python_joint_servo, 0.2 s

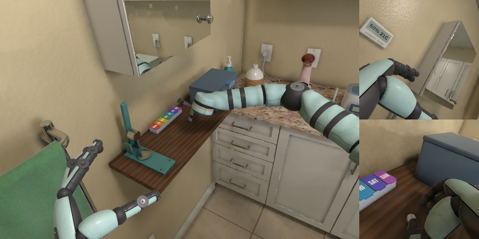R joints 99 57 -89 68 -148 88 -76, 716 -350 21, 50 9 -86, 18 -98 0, 15, tips 14 20 90, 14 58 91, 6 37 62. L joints 51 62 15 115 117 -50 81, 438 207 372, -3 -100 4, -91 1 -41, 81, tips 13 10 103, 18 -89 104, 3 -89 105. Torso joints 223. Camera 249 319 586, 51 -64 -57, -82 -56 -10
right.servo_j([1.722, 1.000, -1.562, 1.180, -2.582, 1.530, -1.332])
right.gripper.move(0.015)
right.move_thumb(0.014, 0.020, 0.090)
right.move_index(0.014, 0.058, 0.091)
right.move_middle(0.006, 0.037, 0.062)
left.servo_j([0.897, 1.083, 0.263, 1.999, 2.046, -0.867, 1.406])
left.gripper.move(0.081)
left.move_thumb(0.013, 0.010, 0.103)
left.move_index(0.018, -0.089, 0.104)
left.move_middle(0.003, -0.089, 0.105)
torso.move(0.223)

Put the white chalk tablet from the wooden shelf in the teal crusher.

right.servo_j([1.719, 0.984, -1.594, 1.162, -2.563, 1.490, -1.296])
right.move_middle(0.006, 0.037, 0.063)
left.servo_j([0.900, 1.086, 0.263, 1.999, 2.047, -0.867, 1.410])
torso.move(0.222)
